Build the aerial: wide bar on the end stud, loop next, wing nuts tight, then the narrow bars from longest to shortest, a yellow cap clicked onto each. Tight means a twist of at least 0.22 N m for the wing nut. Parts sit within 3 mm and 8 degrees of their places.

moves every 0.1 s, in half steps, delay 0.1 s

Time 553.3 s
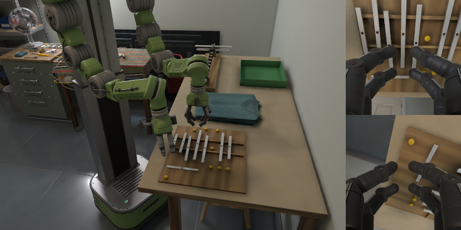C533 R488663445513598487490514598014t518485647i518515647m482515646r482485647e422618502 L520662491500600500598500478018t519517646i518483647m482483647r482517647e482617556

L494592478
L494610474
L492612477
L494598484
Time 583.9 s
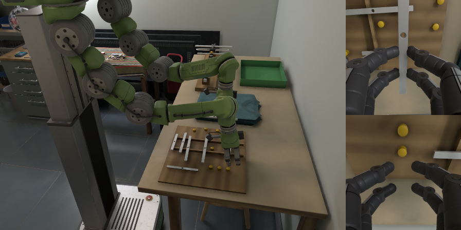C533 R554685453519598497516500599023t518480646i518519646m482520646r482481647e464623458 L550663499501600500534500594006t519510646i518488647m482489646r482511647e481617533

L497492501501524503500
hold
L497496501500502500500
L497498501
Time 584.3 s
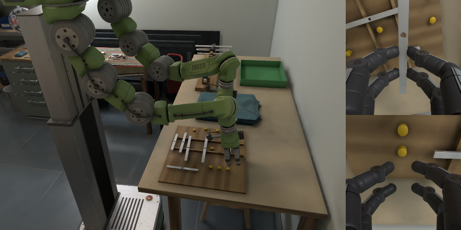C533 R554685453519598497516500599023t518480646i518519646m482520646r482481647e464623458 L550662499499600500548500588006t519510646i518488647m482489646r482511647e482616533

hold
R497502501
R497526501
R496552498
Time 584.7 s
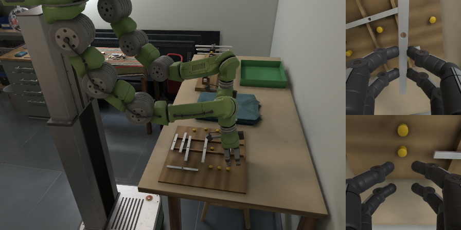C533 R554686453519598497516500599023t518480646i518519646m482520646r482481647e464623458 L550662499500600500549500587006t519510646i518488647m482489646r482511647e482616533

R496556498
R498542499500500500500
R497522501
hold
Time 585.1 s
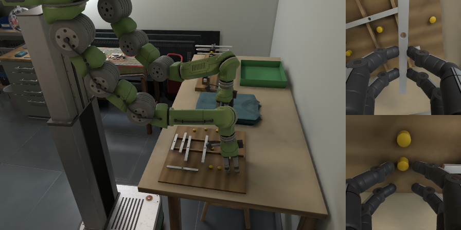C533 R553696453518598497516500599023t518480646i518519646m482520646r482481647e465623458 L550662499500600500549500587006t519510646i518488647m482489646r482511647e482616533

hold
Rt500503500i500498500m500498500r500503500 L516498518
Rt500505500i500496500m500495500r500505500 L536498532t499487494i500519491m500518492r500481491
Rr500505500 L546498541
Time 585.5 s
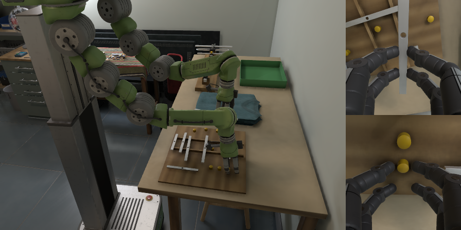C533 R553696453519598497516500599021t518482646i518518646m482519646r482482647e465623458 L552662501500600500549500587006t519510646i518488647m482489646r482511647e483616533

Rt500505500i500496500m500495500r500505500 L538498538t500488494m500517492r500482491
Rt500505500i500496500m500495500r500505500 L522496524i500518492
Rt501500500i500501500m500495500r500505500 L507496509
Rt500499500i500501500m500495500r500505500 L497496501m500517493r500483492
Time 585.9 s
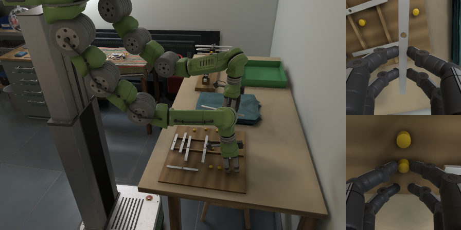C533 R554696453519598497516500599013t518486647i518515647m482513646r482488647e465623458 L559662507499600500549500587007t519510646i518488647m482488647r482511646e488613535

R497496501m500495500r500505500 L496494498
R497476501m500495500r500506500 L498496499501500498500
R499450502500502500500m500495500
R500418500500514500500t500503499i500496499m500497499r500504498
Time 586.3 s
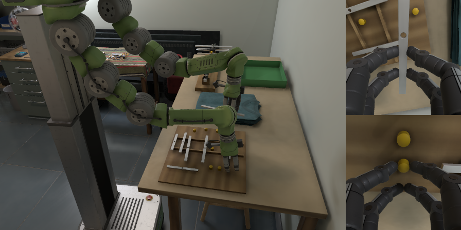C533 R553693453519598497516500599015t518485647i518516647m482508647r482493647e465623458 L559662507500600500549500587007t519510646i518488647m482488647r482511646e488613535

R497398501502528501500t500508497i500489496m500491495r500510495
R497386501502538501500t500505500i500495500m500497499r500502499 Lt500489495
R499392502499540502500t500503499i500496499m500494498r500507498
R499412502499532502500t500507497i500489496m500488495r500513495
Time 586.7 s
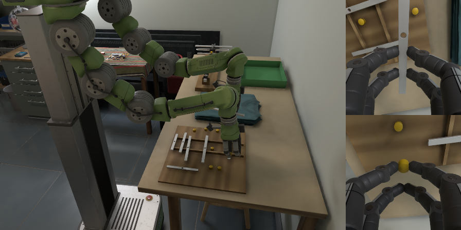C533 R553673453518598494535499594012t518487647i518515647m482507647r482494647e464622458 L559662507500600500549500587007t519510646i518488647m482488647r482511646e488613535

R499438502499524502500t500511494i500483492m500482491r500518491 L497498501
R497468501499514502500
Rm500482491r500518491
Rt500511496
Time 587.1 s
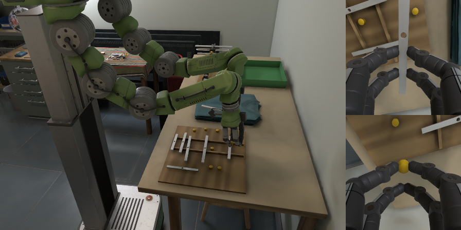C533 R553662453517598491549500587010t518488646i518514646m482506646r482496647e467618459 L559662507500600500549500587007t519510646i518488647m482488647r482511646e488613535

R498498499
hold
hold
B500501500
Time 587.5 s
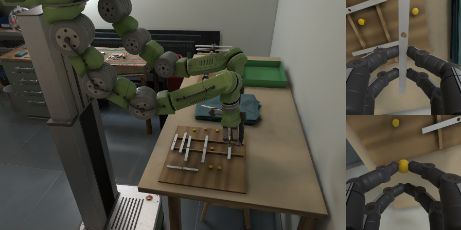C533 R553662453516598491549500587010t518488646i518514646m482506646r482496647e467618459 L559662507500600500549500587007t519510646i518488647m482488647r482511646e488613535

B500505501
B501511503
B502518505
B502524507
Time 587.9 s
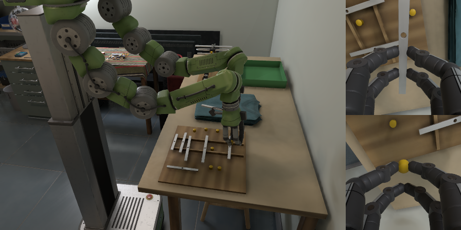C533 R554662456516598491548500588010t518488646i518514646m482506646r482496647e468618461 L560662510500600501548499588007t519510646i518488647m482488647r482511646e488613538

B502530508
B502536510
B503542511
B503546513
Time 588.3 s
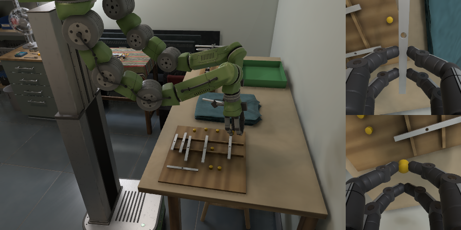C533 R559662473517598491546500589010t518488646i518514646m482506646r482496647e472618474 L563662527500600500546499589007t519510646i518488647m482488647r482511646e490613551

B504550514
R498498504 B504555515
B504559516
B504562517
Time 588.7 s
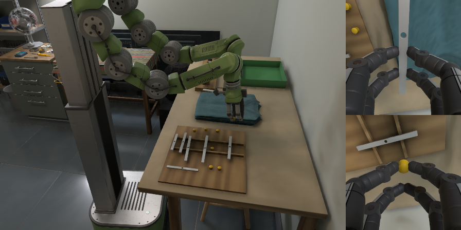C533 R564662496517598492543500590010t518488646i518514646m482506646r482496647e478618497 L566662550500600501543499590007t519510646i518488647m482488647r482511646e493613574

B505565518
B505568518
B504570519
B504571519
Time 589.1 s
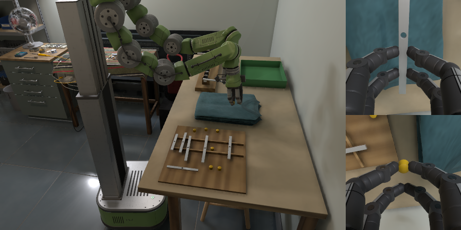C533 R571662535517598493538500593010t518488646i518514646m482506646r482496647e484618527 L570662590500600500537499593007t519510646i518488647m482488647r482511646e495613605

B505572520
B505572520
B504572520
B504571519
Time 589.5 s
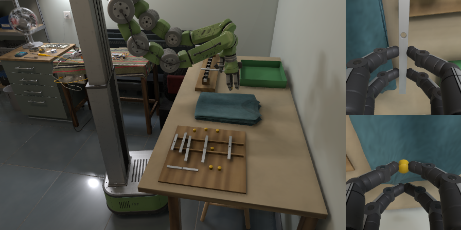C533 R575662574518598494532500595010t518488646i518514646m482506646r482496647e489618560 L571662628500600500532500595007t519510646i518488647m482488647r482511646e496613639

B505570519
B505567518
B504565518
B504562517
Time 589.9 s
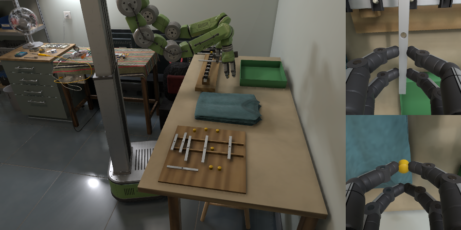C533 R577662611518598495527500596010t518488646i518514646m482506646r482496647e492618593 L570662665500600500527500596007t519510646i518488647m482488647r482511646e494613672

B504559516
B504555515
B504551514
B503546513
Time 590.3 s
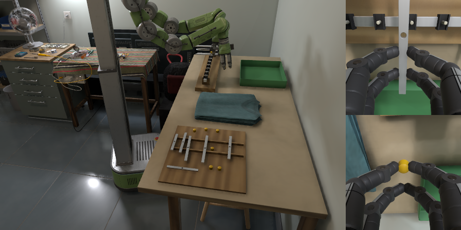C533 R577662643518598495523500597010t518488646i518514646m482506646r482496647e493618621 L568662696500600500522500597007t519510646i518488647m482488647r482511646e492613700

B503541511
B502536510
B502530508
B502524506
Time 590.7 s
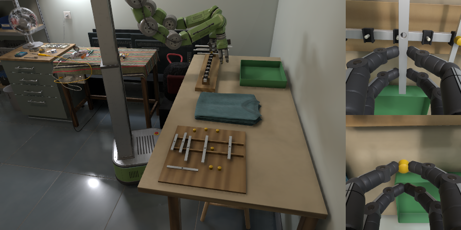C533 R576662664518598496520500598010t518488646i518514646m482506646r482496647e493618641 L565662718500600500519500598007t519510646i518488647m482488647r482511646e489613720

B502518505
B501512503
hold
hold
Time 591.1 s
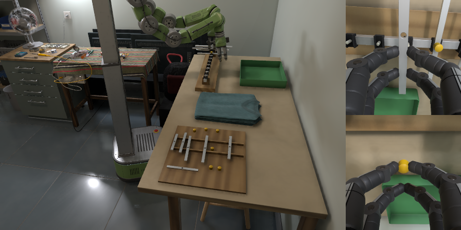C533 R576662673518598496518500598010t518488646i518514646m482506646r482496647e493618651 L564662726500600500518500598007t519510646i518488647m482488647r482511646e488613729

hold
L516518498502502501500
L534540506501504503500
L542548509499504502500
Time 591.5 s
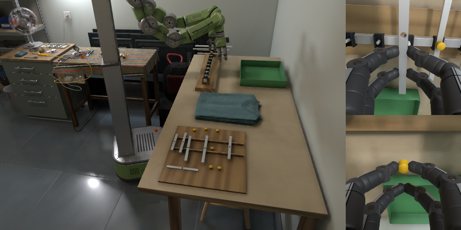C533 R576662672518598497518500598010t518488646i518514646m482506646r482496647e493618651 L565663725500600501519499598007t519510646i518488647m482488647r482511646e489612729

L538542507499504502500
L522524505
L506506500m500517492r500484493
hold
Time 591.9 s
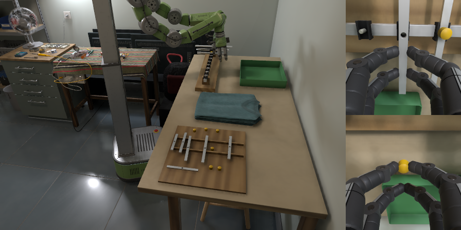C533 R576663672518598496518500598010t518488646i518514646m482506646r482496647e493618651 L573672727497600501521500598007t519510646i518488647m482488647r482511646e497604729

hold
hold
hold
hold
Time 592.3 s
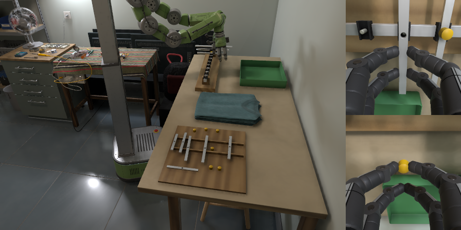C533 R576662672518598497518500598010t518488646i518514646m482506646r482496647e493618651 L573672726498600501521500598007t519511646i518488647m482488647r482511647e497605729

L498498504
hold
hold
hold
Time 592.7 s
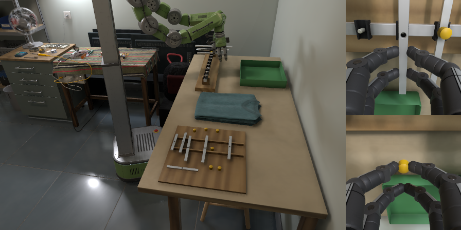C533 R576662672518598496518500598010t518488646i518514646m482506646r482496647e493618651 L573672727498600501521500598007t519511646i518488647m482488647r482511647e497604730

L494508498
L495520496
L495526496
L496522498
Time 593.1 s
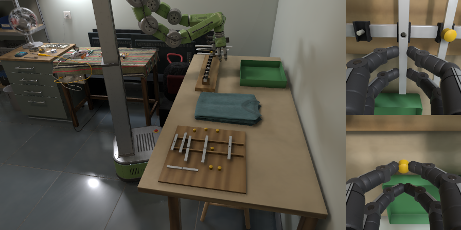C533 R576662672518598496518500598010t518488646i518514646m482506646r482496647e493618651 L573674726498600501521500598007t519511646i518488647m482488647r482511647e497604729

L496514500
L497508503
hold
hold
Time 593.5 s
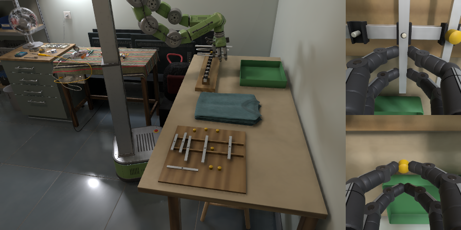C533 R576662672518598496518500598010t518488646i518514646m482506646r482496647e493618651 L573678726498600501522500598007t519511646i518488647m482488647r482511647e498604729

L497498501
hold
hold
hold
L494496500
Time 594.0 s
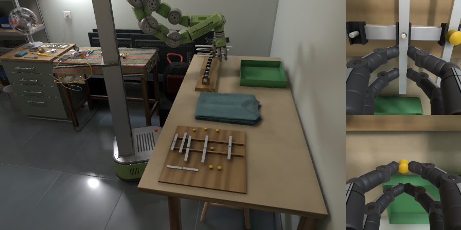C533 R576662672518598496518500598010t518488646i518514646m482506646r482496647e493618651 L573678726498600501521500598007t519511646i518488647m482488647r482511647e497604729

L494496500
hold
hold
L496496500t500494498i500509497m500509497r500491497
L496494500t500501500i500501500m500501500r500499500
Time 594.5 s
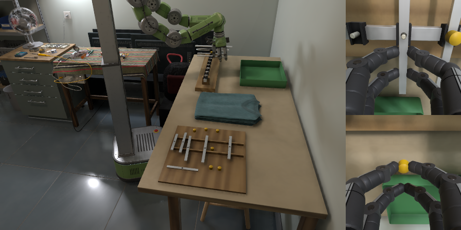C533 R576662672518598496518500598010t518488646i518514646m482506646r482496647e493618651 L573678726498600501521500598007t519511646i518488647m482488647r482511647e497604729

Li500499500m500499500r500501500
L494490500t500501500i500499500m500499500r500501500
L494472500t500501499i500498499m500498499r500502499
L491454505500504500500t500502499i500497499m500498499r500502499
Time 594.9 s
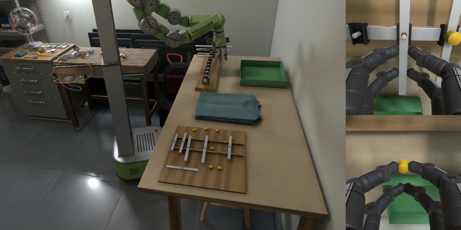C533 R576662672518598496518500598010t518488646i518514646m482506646r482496647e493618651 L573677726498600501521500598011t519513647i518486647m482487647r482513647e497605729

L470450531501518498500t500504499i500496499m500496499r500504499
R496498505 L442460560500534500500t500503500i500497500m500497500
R492502529 L424474579498546499500
R488504560 L418480587498550499500
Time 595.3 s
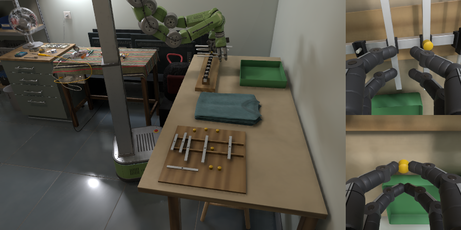C533 R576662673518598497519500598010t518487646i518514646m482506646r482496647e493618651 L565668734499600501537499593017t519516646i518483646m482483646r482517646e490612732

R483508597500502500500 L415484590499552502500
R480512622 L417484591501552503500
R477514633500502500500 L421486586501550503500
R475514637 L424486579499546502500
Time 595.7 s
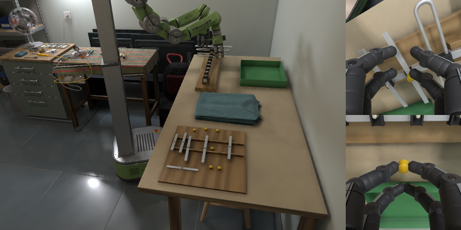C533 R573665694518598496520501598010t518488646i518514646m482506646r482496647e494616659 L549664752501600500567499574018t519517646i518483647m482483646r482517646e476620739

R474514634501502498500t500512495i500485494 L440488562500536500500
R476512626 L458492543502526501500
R481510603 L476496522501514503500
R487506573 L491498507501506503500
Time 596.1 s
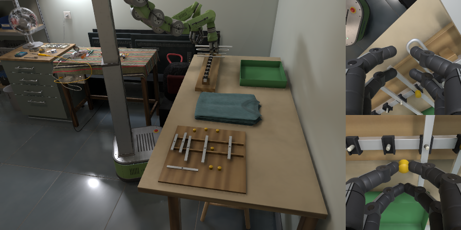C533 R568668721518598495521502598010t518488646i518514646m482506646r482496647e496608674 L538662764501600500583499556018t519517646i518483647m482483646r482517646e467622743

R492502536
R496498509
hold
hold
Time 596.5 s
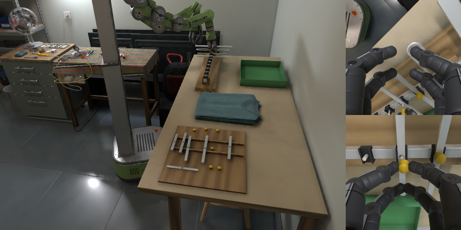C533 R567669728518598495521501598010t518488646i518514646m482506646r482496647e497603680 L538663765500600500583500555018t519517646i518483647m482483646r482517646e466622743

hold
hold
hold
L499500497
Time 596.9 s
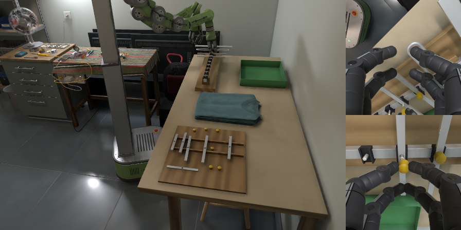C533 R567669728518598496521501598010t518488646i518514646m482506646r482496647e497604680 L538662764500600500583500555018t519517646i518483647m482483646r482517646e466622743

L500498496
hold
hold
hold
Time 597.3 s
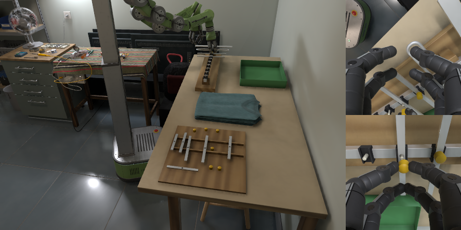C533 R567669728518598496521501598010t518488646i518514646m482506646r482496647e497604680 L538663764500600500583500555018t519517646i518483647m482483646r482517646e466622743

R495508496502502501500
R494518493
R495516491
R496504494
hold
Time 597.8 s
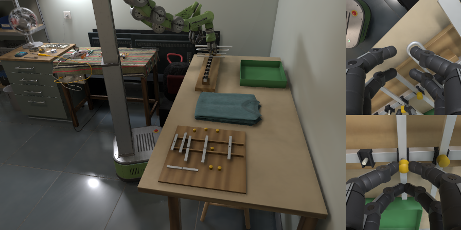C533 R567672727518598496522500598010t518488646i518514646m482506646r482496647e497605679 L538663764500600500583500555018t519517646i518483647m482483646r482517646e466622743

hold
hold
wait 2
R498498495
hold
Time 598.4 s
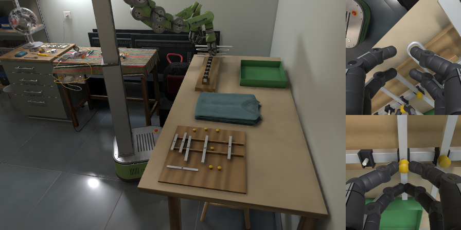C533 R567672727518598496521500598010t518488646i518514646m482506646r482496647e497605679 L538663764500600500583500555018t519517646i518483647m482483646r482517646e466622743

hold
hold
R498498499500498500500
R498500499t500512494i500483493m500481490r500519490
R498506499
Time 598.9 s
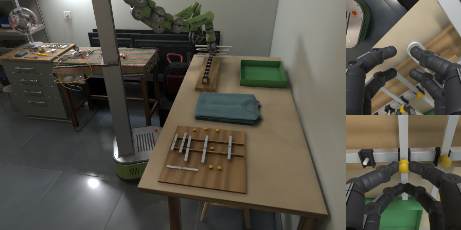C533 R567672727518598496521500598010t518488646i518514646m482506646r482496647e497605679 L538663764500600500583500555018t519517646i518483647m482483646r482517646e466622743

R497510497
R497506497
hold
hold
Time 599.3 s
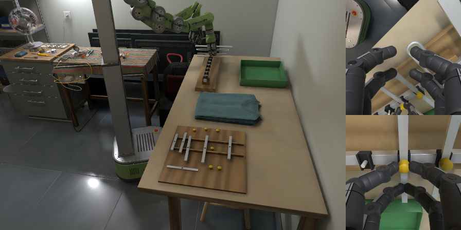C533 R567673727518598496521500598010t518488646i518514646m482506646r482496647e497605679 L538663764500600500583500555018t519517646i518483647m482483646r482517646e466622743

R497500497t500514493i500479491m500477488r500522487
R497502497t500521489i500470484m500468480r500531479
R499506497t500522488i500468483m500467479r500532478
R499508497r500533478
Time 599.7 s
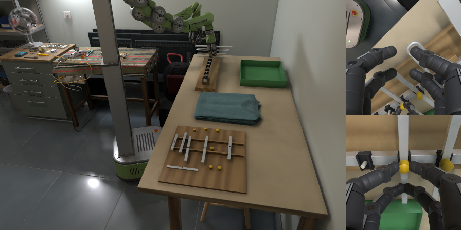C533 R567674727518598496521500598009t518489646i518514646m482506646r482496646e497605679 L538663764500600500583500555018t519517646i518483647m482483646r482517646e466622743

R497510497
R497514497
hold
R500508496
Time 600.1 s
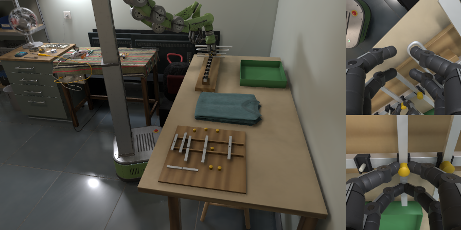C533 R566675728518598496521500598007t519489645i518512645m482505646r482496646e497604679 L538662764500600500583500555018t519517646i518483647m482483646r482517646e467622743

hold
L501500498
Rt500516493i500477489m500474485r500526485
R502506494t500505498i500492497m500491496r500509496
R502504494t500499500i500501500m500501500r500499500
R500502494t500499500m500501500
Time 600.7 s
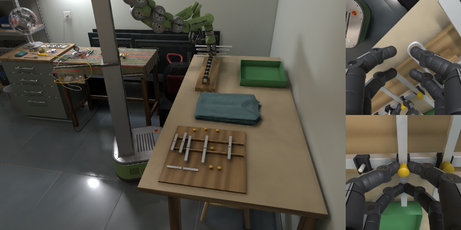C533 R566675728518598497521500598007t519489645i518512645m482506646r482495647e497604679 L538663764500600500583500555018t519517646i518483647m482483646r482517646e467622743

R500498496t500499500i500501500m500501500r500499500
R500496496t500498500i500501500m500502500r500498500
R498490495t499494500i500505500m500506499r500494499
R497472497t499491500i500508500m500511499r500488499
